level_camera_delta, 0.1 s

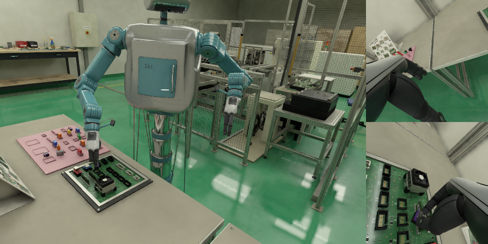R -343 555 832, 1 100 -3, 20 -3 -98, 1, tips 15 35 124, 16 56 126, 6 45 63. L 221 392 924, 0 100 0, 20 0 98, 96, tips 15 12 123, 21 -106 124, 4 -106 125. Base. Camera 622, 2 38 93, 100 -6 0

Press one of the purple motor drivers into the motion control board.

R512499493500481500499t501513496i502486495m500500500 B500500500
